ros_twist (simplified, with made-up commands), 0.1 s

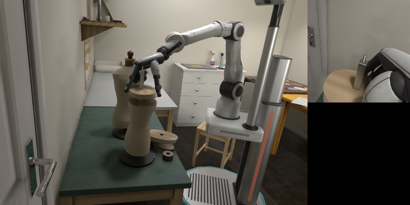R 509 530 336, -6 44 -90, 92 37 12, 87, tips 21 -8 177, 21 137 180, 9 64 89, -15 61 80, -31 59 72. Base. Camera 280 1464 608, 17 -93 -32, -97 -21 8

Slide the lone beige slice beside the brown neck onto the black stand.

twist: {linear: {x: -0.004, y: -0.002, z: -0.078}, angular: {x: 0.00, y: 0.00, z: 0.00}}
gripper: {position: 0.072}
thumb: {thumb_x: 0.000, thumb_y: 0.000, thumb_z: 0.000}
index: {index_x: 0.000, index_y: 0.000, index_z: 0.000}
middle: {middle_x: 0.000, middle_y: 0.000, middle_z: 0.000}
ring: {ring_x: 0.000, ring_y: 0.000, ring_z: 0.000}
little: {little_x: 0.000, little_y: 0.000, little_z: 0.000}
cmd_vel: {linear: {x: 0.000, y: 0.000}, angular: {z: 0.00}}
